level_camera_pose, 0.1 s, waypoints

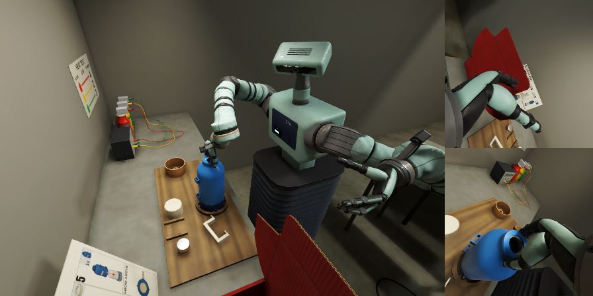R -39 461 625, 0 100 0, -41 0 91, 54, tips 12 8 105, 18 75 107, 4 73 105. L 253 281 311, -98 -8 20, 21 -42 88, 81, tips 13 10 103, 18 -89 104, 3 -89 105. Base. Camera 707, 0 54 84, 100 -1 0
R490615406500600500459500591054t500500500i500500500m500500500 L563570328402492520521458588081t500500500i500500500m500500500 B500500500

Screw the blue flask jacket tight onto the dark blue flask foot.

R490615406500600499459500591042
